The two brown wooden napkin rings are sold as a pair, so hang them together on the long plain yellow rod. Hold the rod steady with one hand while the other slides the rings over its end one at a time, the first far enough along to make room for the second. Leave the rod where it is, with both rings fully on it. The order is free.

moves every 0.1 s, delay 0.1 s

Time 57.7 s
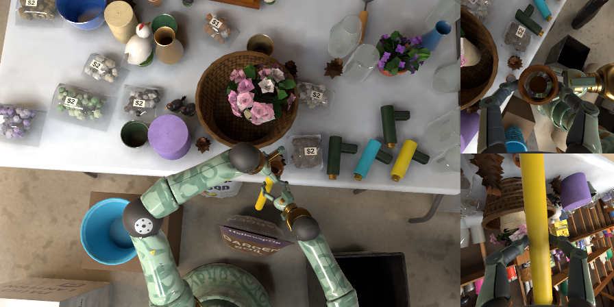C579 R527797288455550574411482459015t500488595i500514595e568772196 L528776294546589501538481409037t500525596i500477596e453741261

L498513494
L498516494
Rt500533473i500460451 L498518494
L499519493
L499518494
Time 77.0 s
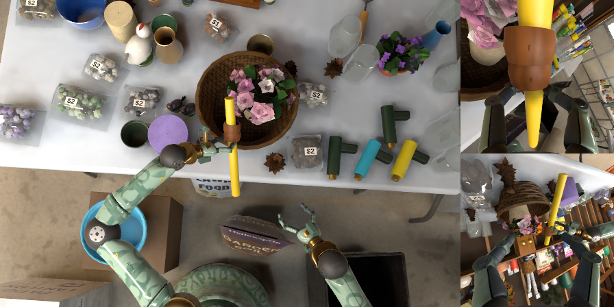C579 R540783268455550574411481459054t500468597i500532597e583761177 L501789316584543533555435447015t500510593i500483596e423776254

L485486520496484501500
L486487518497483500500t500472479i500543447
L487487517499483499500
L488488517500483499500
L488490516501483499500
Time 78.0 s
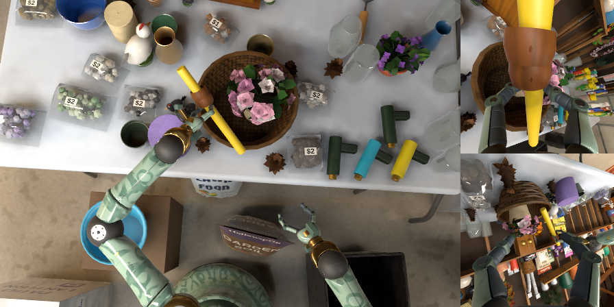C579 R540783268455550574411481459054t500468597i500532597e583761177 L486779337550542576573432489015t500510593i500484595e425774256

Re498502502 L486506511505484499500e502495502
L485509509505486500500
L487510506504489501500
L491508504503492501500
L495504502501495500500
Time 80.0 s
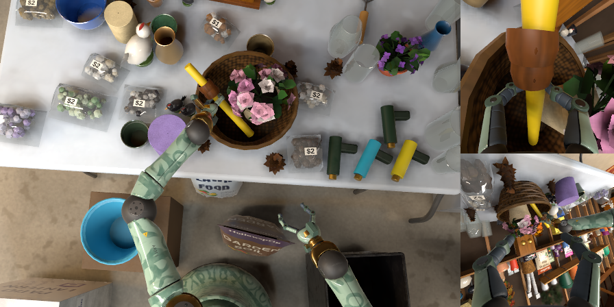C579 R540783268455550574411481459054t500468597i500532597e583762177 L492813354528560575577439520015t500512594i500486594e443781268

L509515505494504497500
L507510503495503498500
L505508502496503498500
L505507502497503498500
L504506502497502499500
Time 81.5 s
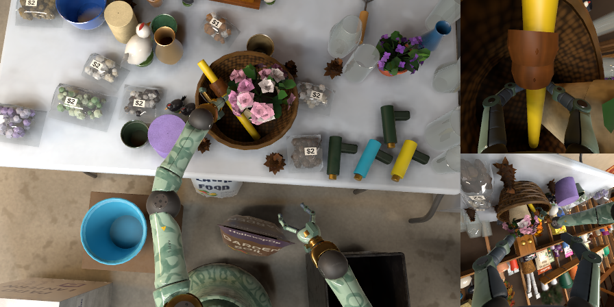C579 R540783268455550574411481459054t500468597i500532597e583762177 L497823358538568563575438522021t500515595i500483595e458786271

L500499498t500509502i500492502
Lt500506502i500495502
L499497497i500498501
L494490496
L489482495
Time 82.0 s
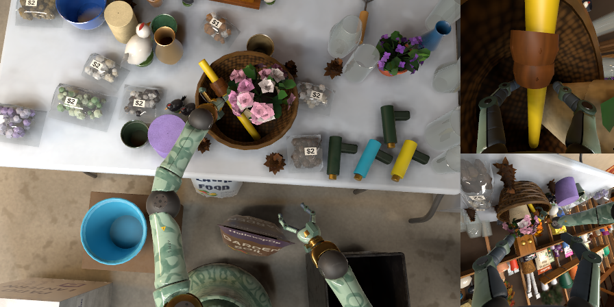C579 R540783268455550574411481459054t500468597i500532597e583762177 L496821358537568563575438521036t500524597i500476597e456785271

L485476493
L483471491t500501500
L483471490
L484471488
L484467485
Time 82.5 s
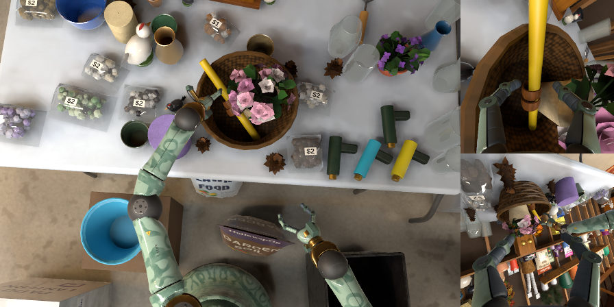C579 R540783268455550574411481459054t500468597i500532597e583762177 L488809354537568564575438521036t500524597i500476597e447780269

L483464481
L484464478
L486466478
L490474482
L494482487
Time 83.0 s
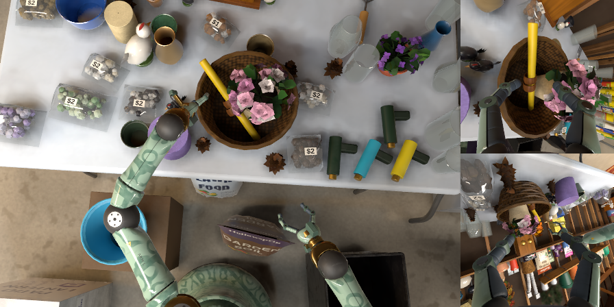C579 R540783268455550574411481459054t500468597i500532597e583762177 L480790344537567564575438521036t500524597i500476597e434775263

L497491493
L499496497
hold
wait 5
L500500499
hold
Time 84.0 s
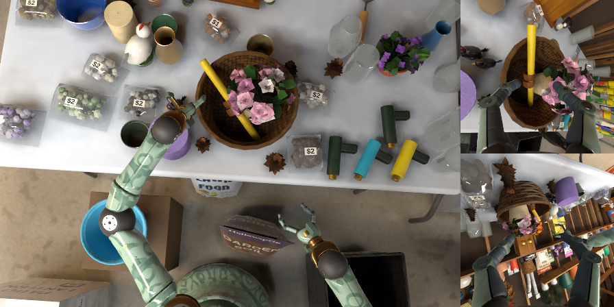C579 R540783268455550574411481459054t500468597i500532597e583762177 L479787342538568563575438521036t500524597i500476597e432774261

L500499498
hold
hold
hold
hold
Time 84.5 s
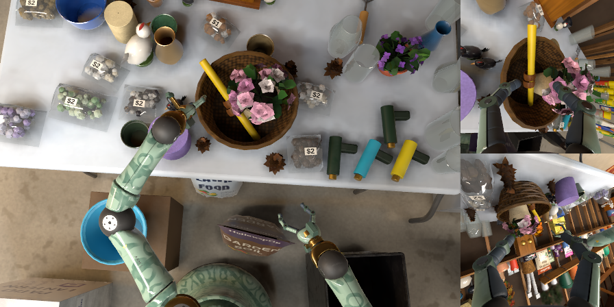C579 R540783268455550574411481459054t500468597i500532597e583762177 L479787342538568563575438521036t500524597i500476597e432774261

hold
hold
hold
hold
hold
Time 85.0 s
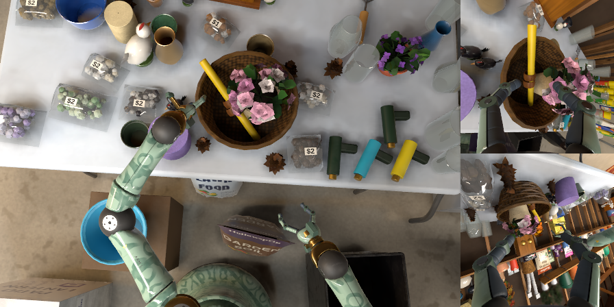C579 R540783268455550574411481459054t500468597i500532597e583762177 L479787342538568563575438521036t500524597i500476597e432774261

done
